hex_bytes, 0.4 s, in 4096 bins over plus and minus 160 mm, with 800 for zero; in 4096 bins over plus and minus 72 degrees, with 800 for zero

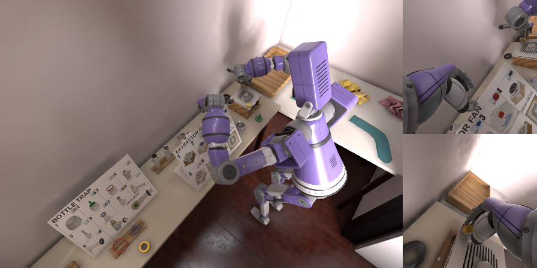R 266 1126 1176, 0 100 0, 68 0 74, 19, tips 14 27 125, 24 61 126, 6 62 125, -10 43 55. L 9 914 757, 0 100 0, 42 0 -91, 33, tips 15 -23 124, 24 -71 126, 7 -71 125, -10 -40 66. Base. Camera 2097, -2 82 57, 100 2 0

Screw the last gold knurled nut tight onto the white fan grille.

8097FF7FF7FF803432B117FE7B18048038667FF8008518007FF7FE813800800800800800800A71800800800800800800800800800800800800800800800
